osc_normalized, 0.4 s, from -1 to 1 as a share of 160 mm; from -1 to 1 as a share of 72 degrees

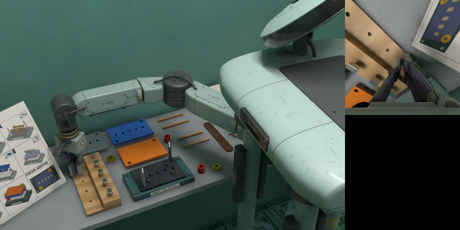R 532 554 812, 0 0 -100, 61 79 0, 6. Base. Camera -632 519 1774, 80 -21 -57, -29 -96 -5

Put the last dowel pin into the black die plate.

[0.000, 0.000, 0.034, 0.000, 0.000, 0.000, 1.00, 0.000, 0.000, 0.000]
